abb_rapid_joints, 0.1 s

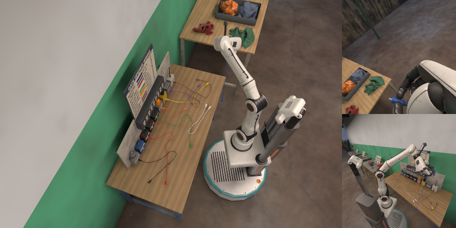R joints 59 -2 67 -81 110 101, 165 -540 621, 15 -79 -60, -96 2 -27, 0, tips 24 51 155, 27 78 157, 9 64 89, -14 61 79, -31 59 72. Torso joints 466. Base. Camera 560 721 1819, 2 -50 -87, -100 5 -5
MoveAbsJ [58.6,-1.9,67.1,-80.9,110.1,101.0], vmax, fine, tool0;
g_MoveTo 0.0;
Set_thumb [24.1,50.6,154.8];
Set_index [27.0,78.3,157.4];
Set_middle [9.4,64.0,88.6];
Set_ring [-14.1,60.6,79.4];
Set_little [-31.2,59.1,72.1];
Set_torso [466.4];
Set_base [0.0,0.0,0.0];

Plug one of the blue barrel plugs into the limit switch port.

MoveAbsJ [53.6,-1.8,60.1,-82.1,107.8,95.5], vmax, fine, tool0;
Set_thumb [26.0,61.7,149.8];
Set_index [28.7,66.4,150.4];
Set_middle [9.4,64.1,88.6];
Set_ring [-14.3,60.4,79.5];
Set_little [-30.6,59.1,72.0];
